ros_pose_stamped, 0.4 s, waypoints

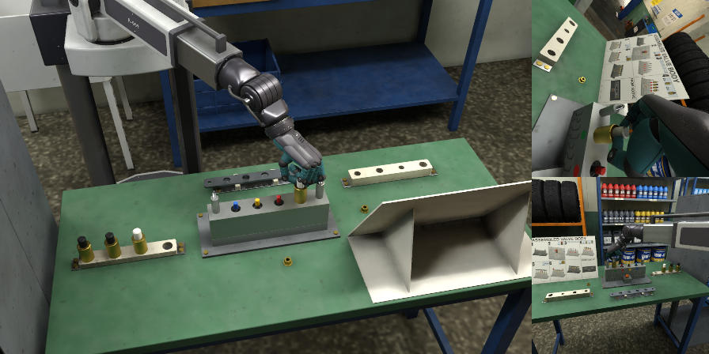R 650 384 143, 24 -18 -95, 54 84 -2, 0, tips 18 33 105, 18 61 104, 7 32 71, -8 28 65, -17 31 56. Base. Camera 1531 130 1014, -72 14 -68, 21 98 -1
pose: {position: {x: 0.6497, y: 0.3843, z: 0.1429}, orientation: {x: 0.276, y: 0.949, z: -0.054, w: 0.144}}
gripper: {position: 0.0000}
thumb: {thumb_x: 0.0181, thumb_y: 0.0328, thumb_z: 0.1049}
index: {index_x: 0.0185, index_y: 0.0609, index_z: 0.1044}
middle: {middle_x: 0.0072, middle_y: 0.0321, middle_z: 0.0705}
ring: {ring_x: -0.0079, ring_y: 0.0283, ring_z: 0.0647}
little: {little_x: -0.0170, little_y: 0.0310, little_z: 0.0565}
base: {forward: 0.0000, left: 0.0000, turn_left: 0.000}

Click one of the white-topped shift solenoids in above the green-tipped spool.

pose: {position: {x: 0.6496, y: 0.3844, z: 0.1451}, orientation: {x: 0.276, y: 0.949, z: -0.054, w: 0.145}}
thumb: {thumb_x: 0.0182, thumb_y: 0.0318, thumb_z: 0.1049}
index: {index_x: 0.0184, index_y: 0.0620, index_z: 0.1046}
middle: {middle_x: 0.0073, middle_y: 0.0319, middle_z: 0.0712}
ring: {ring_x: -0.0080, ring_y: 0.0283, ring_z: 0.0634}
little: {little_x: -0.0165, little_y: 0.0311, little_z: 0.0571}
